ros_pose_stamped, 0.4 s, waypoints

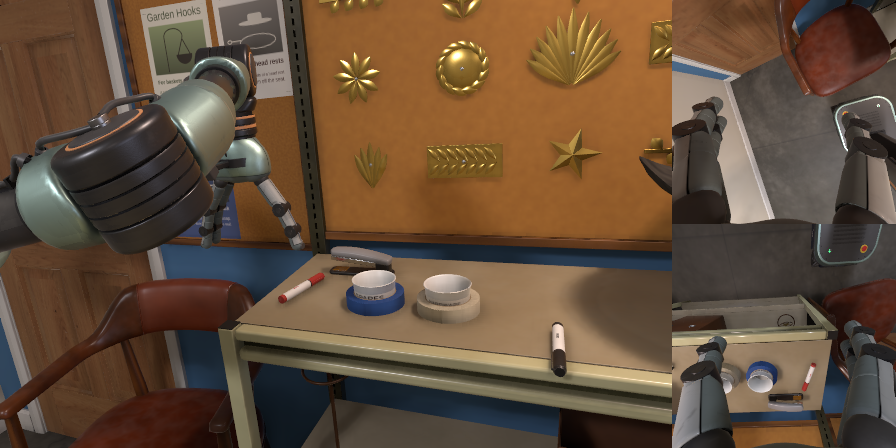R 371 -457 212, 0 0 -100, 0 100 0, 126, tips 0 -75 146, 12 74 147, -12 74 147. L 336 333 273, 41 15 -90, -35 -89 -30, 126, tips 0 75 145, 12 -74 147, -12 -74 147. Camera -230 -868 426, 88 40 -28, 39 -92 -10
right_pose: {position: {x: 0.3713, y: -0.4573, z: 0.2123}, orientation: {x: 0.000, y: -1.000, z: 0.000, w: 0.000}}
right_gripper: {position: 0.1261}
right_thumb: {thumb_x: 0.0000, thumb_y: -0.0749, thumb_z: 0.1456}
right_index: {index_x: 0.0115, index_y: 0.0736, index_z: 0.1467}
right_middle: {middle_x: -0.0115, middle_y: 0.0736, middle_z: 0.1467}
left_pose: {position: {x: 0.3355, y: 0.3329, z: 0.2733}, orientation: {x: -0.953, y: 0.208, z: -0.188, w: 0.119}}
left_gripper: {position: 0.1261}
left_thumb: {thumb_x: 0.0000, thumb_y: 0.0752, thumb_z: 0.1454}
left_index: {index_x: 0.0115, index_y: -0.0741, index_z: 0.1465}
left_middle: {middle_x: -0.0115, middle_y: -0.0741, middle_z: 0.1465}

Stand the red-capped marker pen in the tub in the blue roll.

right_pose: {position: {x: 0.4037, y: -0.4653, z: 0.1982}, orientation: {x: 0.000, y: -0.998, z: 0.009, w: -0.059}}
right_gripper: {position: 0.1023}
right_thumb: {thumb_x: 0.0000, thumb_y: -0.0599, thumb_z: 0.1455}
right_index: {index_x: 0.0115, index_y: 0.0574, index_z: 0.1467}
right_middle: {middle_x: -0.0115, middle_y: 0.0574, middle_z: 0.1467}
left_pose: {position: {x: 0.3356, y: 0.3329, z: 0.2733}, orientation: {x: -0.953, y: 0.207, z: -0.189, w: 0.119}}
